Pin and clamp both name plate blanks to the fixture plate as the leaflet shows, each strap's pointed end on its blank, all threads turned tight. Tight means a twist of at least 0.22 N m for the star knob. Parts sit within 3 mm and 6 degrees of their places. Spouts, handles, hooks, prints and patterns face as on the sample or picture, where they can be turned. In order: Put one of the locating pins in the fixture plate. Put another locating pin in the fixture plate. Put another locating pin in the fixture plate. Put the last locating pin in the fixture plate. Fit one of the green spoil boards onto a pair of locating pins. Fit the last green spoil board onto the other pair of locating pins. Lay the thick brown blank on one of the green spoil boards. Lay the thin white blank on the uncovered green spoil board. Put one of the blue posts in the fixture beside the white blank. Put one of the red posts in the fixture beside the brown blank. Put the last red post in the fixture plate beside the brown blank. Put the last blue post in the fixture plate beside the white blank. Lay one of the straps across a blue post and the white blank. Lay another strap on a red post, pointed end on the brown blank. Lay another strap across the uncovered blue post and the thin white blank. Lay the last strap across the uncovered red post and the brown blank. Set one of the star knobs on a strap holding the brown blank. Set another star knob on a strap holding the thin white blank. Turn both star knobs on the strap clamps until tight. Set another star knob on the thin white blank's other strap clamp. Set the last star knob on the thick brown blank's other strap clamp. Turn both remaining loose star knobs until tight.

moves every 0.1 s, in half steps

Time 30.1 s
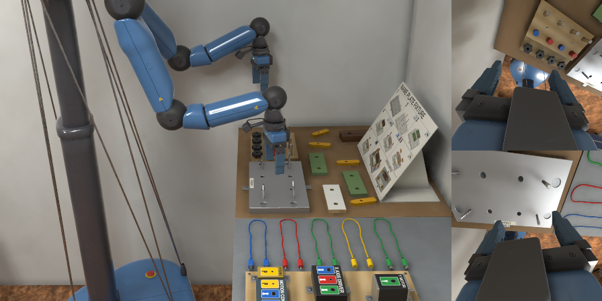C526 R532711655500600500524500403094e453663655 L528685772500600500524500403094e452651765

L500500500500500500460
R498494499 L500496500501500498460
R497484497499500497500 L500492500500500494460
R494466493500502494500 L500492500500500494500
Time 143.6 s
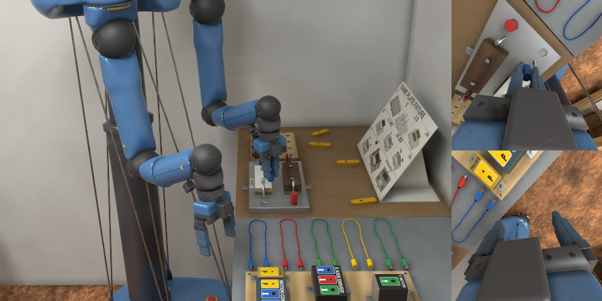C526 R489709546509599489441496419094e436683609 L528717644503600497411501454018e485685710

L459530438506500507500
L474544463504500506500
L489552485501500503500
L497546497
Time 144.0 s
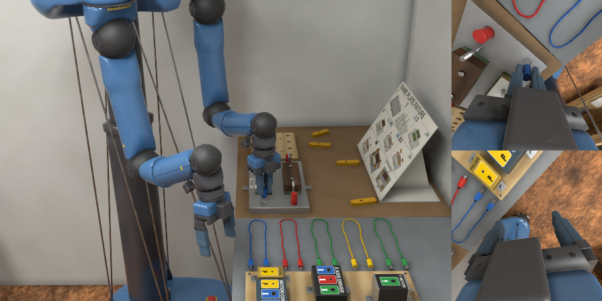C526 R489710546509599489441496419094e436683609 L523727637500600500411500453018e487685706

L500534500
L499518502
hold
hold
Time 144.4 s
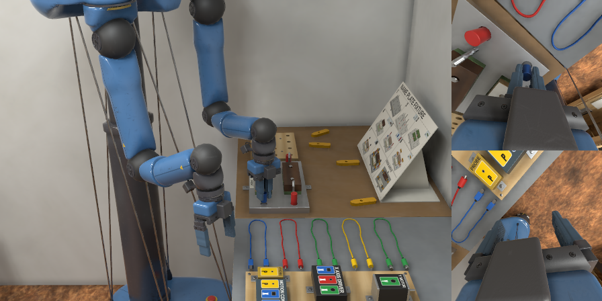C526 R489709546509599489441496419094e436683609 L523730637500600500411500453018e486685707

hold
hold
L500502500
L500506500
L500508500
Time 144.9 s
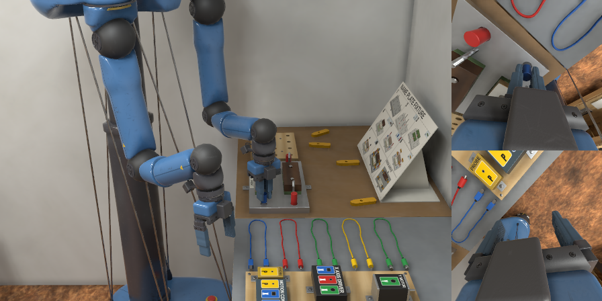C526 R489709546509599489441496419094e436683609 L523731637500600500411500454018e486685707

L500508500
L498508499
L498508499
L500508500
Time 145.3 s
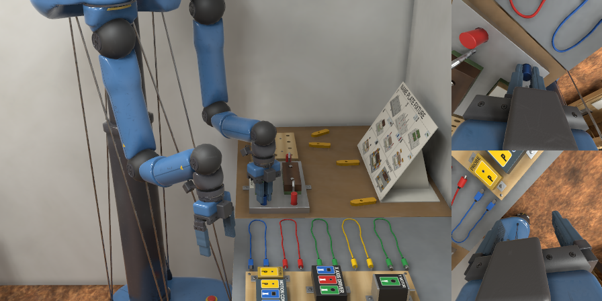C526 R489709546509599489441496419094e436683609 L523733637500600500411500453018e486685707

L500508500500500500514
hold
L500500500
hold
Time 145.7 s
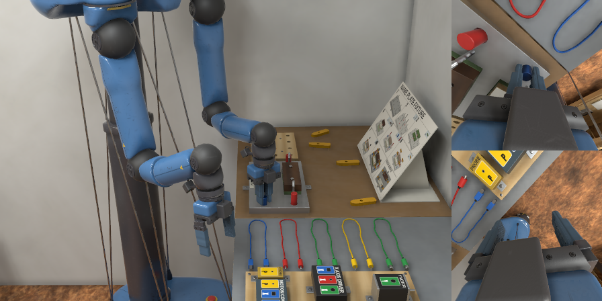C526 R489709546509599489441496419094e436683609 L523733637500600500411500453026e486685707

hold
hold
hold
hold
L500484500
